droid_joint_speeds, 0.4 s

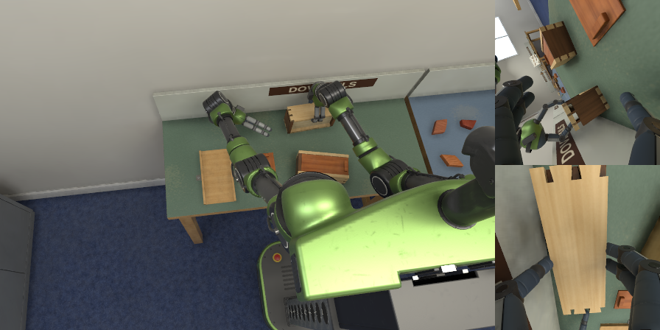R joints -22 22 77 -12 -61 -160, 636 -15 950, -1 1 -100, -100 -7 1, 63, tips 0 -39 144, 12 41 146, -12 41 146. L joints 16 32 47 30 -85 -150, 579 206 934, -37 -82 -44, 54 19 -82, 116, tips 0 67 146, 12 -66 147, -12 -66 147. Torso joints 748. Base. Camera -71 389 2256, 36 -8 -93, -13 -99 3

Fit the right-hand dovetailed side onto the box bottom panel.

[0.00, 0.00, -0.05, 0.00, 0.05, 0.01, 0.61, 0.000, 0.000, 0.000, 0.000, 0.000, 0.000, 0.000, 0.000, 0.000, 0.00, 0.00, 0.00, 0.00, 0.00, 0.00, 0.08, 0.000, 0.000, 0.000, 0.000, 0.000, 0.000, 0.000, 0.000, 0.000, 0.000, 0.000, 0.000, 0.000]
